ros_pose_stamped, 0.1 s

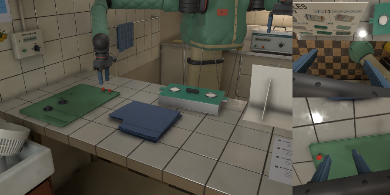R 388 -815 127, 0 1 -100, 81 -59 0, 50. L 657 3 398, 0 0 -100, -81 -59 0, 110. Base. Camera 1707 -849 589, -90 18 -40, 20 98 0
right_pose: {position: {x: 0.3878, y: -0.8148, z: 0.1270}, orientation: {x: -0.892, y: -0.452, z: -0.002, w: 0.003}}
right_gripper: {position: 0.0504}
left_pose: {position: {x: 0.6569, y: 0.0032, z: 0.3977}, orientation: {x: -0.892, y: 0.452, z: 0.001, w: 0.001}}
left_gripper: {position: 0.1100}
base: {forward: 0.0000, left: 0.0000, turn_left: 0.000}

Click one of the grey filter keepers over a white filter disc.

right_pose: {position: {x: 0.3794, y: -0.8787, z: 0.1169}, orientation: {x: -0.892, y: -0.451, z: 0.000, w: 0.000}}
left_pose: {position: {x: 0.6568, y: 0.0035, z: 0.3972}, orientation: {x: -0.892, y: 0.452, z: 0.001, w: 0.001}}
